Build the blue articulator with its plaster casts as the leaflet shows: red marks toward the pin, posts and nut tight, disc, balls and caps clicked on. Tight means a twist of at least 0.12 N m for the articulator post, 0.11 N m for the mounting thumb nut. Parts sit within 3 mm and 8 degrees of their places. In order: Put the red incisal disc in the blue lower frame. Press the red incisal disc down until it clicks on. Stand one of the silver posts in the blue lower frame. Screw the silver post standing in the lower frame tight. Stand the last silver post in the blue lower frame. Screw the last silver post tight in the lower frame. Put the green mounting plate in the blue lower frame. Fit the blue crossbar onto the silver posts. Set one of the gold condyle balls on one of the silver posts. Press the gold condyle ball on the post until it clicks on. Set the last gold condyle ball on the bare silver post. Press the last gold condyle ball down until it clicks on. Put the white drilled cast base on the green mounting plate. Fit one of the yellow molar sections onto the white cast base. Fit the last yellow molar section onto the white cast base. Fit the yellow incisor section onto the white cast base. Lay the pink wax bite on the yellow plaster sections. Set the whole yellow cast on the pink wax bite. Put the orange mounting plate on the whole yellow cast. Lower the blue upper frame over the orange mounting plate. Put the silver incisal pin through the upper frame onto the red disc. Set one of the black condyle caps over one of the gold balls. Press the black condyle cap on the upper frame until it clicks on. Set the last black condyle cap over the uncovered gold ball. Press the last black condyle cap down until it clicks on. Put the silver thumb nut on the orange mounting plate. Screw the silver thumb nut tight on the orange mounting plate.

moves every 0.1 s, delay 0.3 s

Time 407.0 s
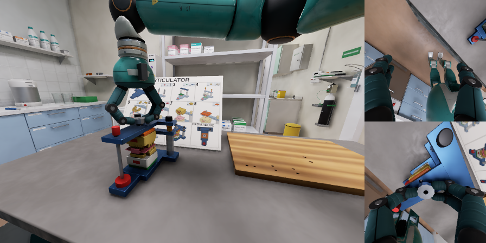C514 R474518323500600500580500560021t500480629i512519630m488518629e548464316 L419491269500600500591500541126t500575645i512426647m488426647e379446207 E476514

R501500501500554500500
R500500500500554500500
R500500500500555500500
R500500500500555500500
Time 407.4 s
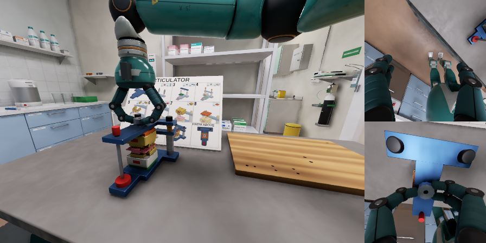C514 R474518323500600500598500481021t500480629i512519630m488518629e548464315 L419491269500600500591500541126t500575645i512426647m488426647e379446207 E476514

R500500500500554499500
R500500500500554499500
R500500500500555500500
R500500499500555500500
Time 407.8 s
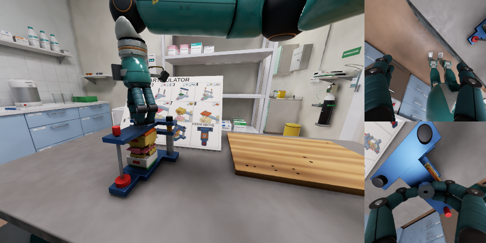C514 R474518323500600501552500415021t500481629i512519630m488518629e548463315 L419491269500600500591500541126t500575645i512426647m488426647e379446207 E476514

R500500499500554500500
R500500500500554500500
R500500500500554500500
R500500500500553500500
